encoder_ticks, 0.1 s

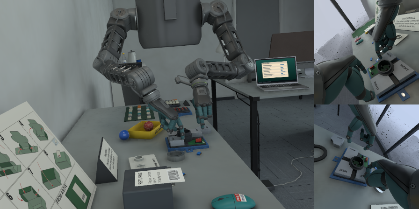R joints 47 16 -48 59 62 -69 -49, 613 -106 56, -5 -18 -98, 29 94 -19, 0, tips 32 78 94, 29 110 121, 5 40 64, -10 38 59. L joints 28 16 -52 94 3 -75 52, 547 38 70, 0 0 -100, -100 1 0, 39, tips 15 -10 124, 15 -83 125, 7 -44 74, -10 -40 66. Torso joints 434. Base. Camera 1637 -175 391, -98 5 -21, 6 99 -8
2582,2235,1498,2717,2751,1260,1492,0,32,78,94,29,110,121,5,40,64,-10,38,59,2369,2235,1461,3115,2087,1191,2643,39,15,-10,124,15,-83,125,7,-44,74,-10,-40,66,434,0,0,2048

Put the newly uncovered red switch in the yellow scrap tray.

2580,2230,1479,2708,2727,1254,1506,0,33,78,94,29,104,124,5,40,64,-10,37,59,2428,2179,1462,2997,2101,1229,2624,39,15,-10,124,15,-84,125,7,-44,74,-10,-40,65,434,0,0,2048
